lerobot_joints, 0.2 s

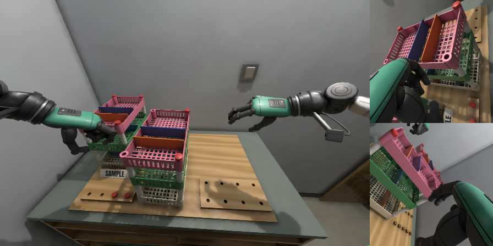R joints 41 95 -35 118 143 -43 -78, 433 -244 1196, 45 30 -84, 17 90 41, 70, tips 15 4 124, 23 89 125, 6 89 125, -10 41 66, -21 39 59. L joints 79 81 -61 122 111 -69 -23, 381 215 1179, 1 -1 -100, -44 90 -2, 18, tips 17 -24 106, 17 -70 107, 7 -44 74, -10 -40 66, -21 -39 60. Torso joints 363. Base. Camera 101 -9 1440, 83 -9 -56, -10 -99 0
{"right_j1.pos": 40.9, "right_j2.pos": 94.5, "right_j3.pos": -35.0, "right_j4.pos": 117.7, "right_j5.pos": 143.5, "right_j6.pos": -43.3, "right_j7.pos": -78.2, "right_grip.pos": 73, "right_thumb_x.pos": 15.0, "right_thumb_y.pos": 4.2, "right_thumb_z.pos": 124.1, "right_index_x.pos": 23.3, "right_index_y.pos": 88.9, "right_index_z.pos": 125.3, "right_middle_x.pos": 6.5, "right_middle_y.pos": 89.2, "right_middle_z.pos": 125.4, "right_ring_x.pos": -10.1, "right_ring_y.pos": 40.5, "right_ring_z.pos": 65.6, "right_little_x.pos": -21.3, "right_little_y.pos": 38.9, "right_little_z.pos": 59.1, "left_j1.pos": 78.5, "left_j2.pos": 81.2, "left_j3.pos": -60.8, "left_j4.pos": 122.3, "left_j5.pos": 111.2, "left_j6.pos": -69.5, "left_j7.pos": -23.0, "left_grip.pos": 19, "left_thumb_x.pos": 17.0, "left_thumb_y.pos": -23.6, "left_thumb_z.pos": 106.2, "left_index_x.pos": 16.9, "left_index_y.pos": -70.3, "left_index_z.pos": 107.0, "left_middle_x.pos": 6.6, "left_middle_y.pos": -43.6, "left_middle_z.pos": 73.9, "left_ring_x.pos": -9.7, "left_ring_y.pos": -40.3, "left_ring_z.pos": 65.6, "left_little_x.pos": -21.3, "left_little_y.pos": -38.9, "left_little_z.pos": 59.6, "t1.pos": 363.5, "forward.pos": 0.0, "left.pos": 0.0, "turn_left.pos": 0.0}

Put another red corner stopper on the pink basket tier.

{"right_j1.pos": 40.9, "right_j2.pos": 94.5, "right_j3.pos": -35.0, "right_j4.pos": 117.6, "right_j5.pos": 143.4, "right_j6.pos": -43.4, "right_j7.pos": -78.2, "right_grip.pos": 73, "right_thumb_x.pos": 15.1, "right_thumb_y.pos": 4.1, "right_thumb_z.pos": 124.1, "right_index_x.pos": 23.2, "right_index_y.pos": 89.1, "right_index_z.pos": 125.2, "right_middle_x.pos": 6.4, "right_middle_y.pos": 89.2, "right_middle_z.pos": 125.4, "right_ring_x.pos": -10.2, "right_ring_y.pos": 40.4, "right_ring_z.pos": 65.8, "right_little_x.pos": -21.0, "right_little_y.pos": 39.0, "right_little_z.pos": 59.2, "left_j1.pos": 73.3, "left_j2.pos": 85.1, "left_j3.pos": -63.1, "left_j4.pos": 119.7, "left_j5.pos": 111.9, "left_j6.pos": -65.6, "left_j7.pos": -32.2, "left_grip.pos": 19, "left_thumb_x.pos": 16.7, "left_thumb_y.pos": -23.9, "left_thumb_z.pos": 106.3, "left_index_x.pos": 16.7, "left_index_y.pos": -70.4, "left_index_z.pos": 107.0, "left_middle_x.pos": 6.7, "left_middle_y.pos": -43.7, "left_middle_z.pos": 74.0, "left_ring_x.pos": -9.7, "left_ring_y.pos": -40.3, "left_ring_z.pos": 65.7, "left_little_x.pos": -21.1, "left_little_y.pos": -39.0, "left_little_z.pos": 59.7, "t1.pos": 363.4, "forward.pos": 0.0, "left.pos": 0.0, "turn_left.pos": 0.0}
